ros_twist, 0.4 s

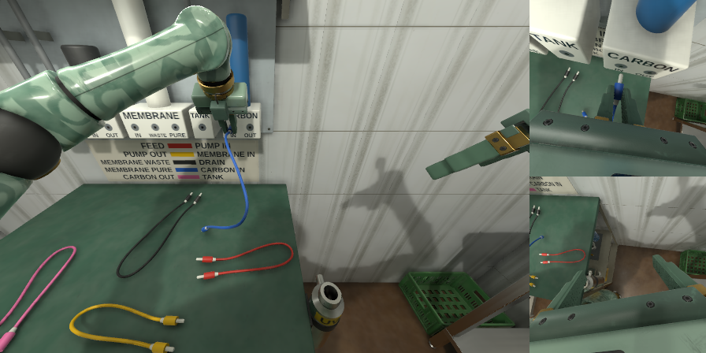R 426 -307 322, 52 20 -83, 34 -94 -1, 110. L 656 93 304, 53 -1 -85, -1 -100 0, 13. Base. Head 0 33. Camera 189 0 454, 84 0 -55, 0 -100 0

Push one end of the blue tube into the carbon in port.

right_twist: {linear: {x: 0.000, y: 0.000, z: 0.000}, angular: {x: 0.00, y: 0.00, z: 0.00}}
right_gripper: {position: 0.110}
left_twist: {linear: {x: 0.021, y: 0.004, z: -0.008}, angular: {x: 0.00, y: 0.00, z: 0.00}}
left_gripper: {position: 0.000}
cmd_vel: {linear: {x: 0.000, y: 0.000}, angular: {z: 0.000}}
head: {pan: 0.00, tilt: 0.00}
